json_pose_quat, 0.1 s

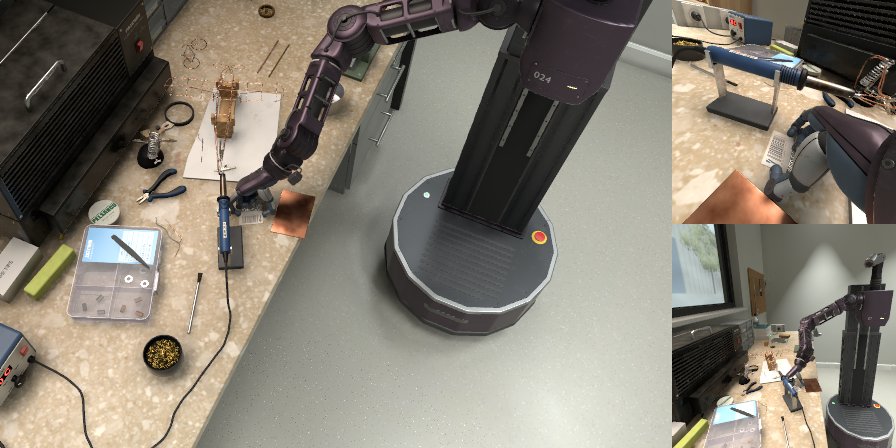R 525 -495 799, 44 19 -88, 40 -92 0, 28, tips 14 11 91, 13 68 91, 5 36 62, -8 34 55, -18 33 50. Camera 1225 -118 2116, -50 -13 -86, -38 92 8
{"arm": {"position": [0.525, -0.495, 0.799], "rotation": [0.050, -0.949, -0.198, -0.241], "gripper": 0.028, "thumb": [0.014, 0.011, 0.091], "index": [0.013, 0.068, 0.091], "middle": [0.005, 0.036, 0.062], "ring": [-0.008, 0.034, 0.055], "little": [-0.018, 0.033, 0.050]}}

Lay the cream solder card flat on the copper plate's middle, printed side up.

{"arm": {"position": [0.524, -0.494, 0.797], "rotation": [0.051, -0.949, -0.198, -0.239], "gripper": 0.013, "thumb": [0.014, 0.017, 0.090], "index": [0.014, 0.063, 0.090], "middle": [0.005, 0.036, 0.060], "ring": [-0.008, 0.034, 0.053], "little": [-0.018, 0.033, 0.048]}}
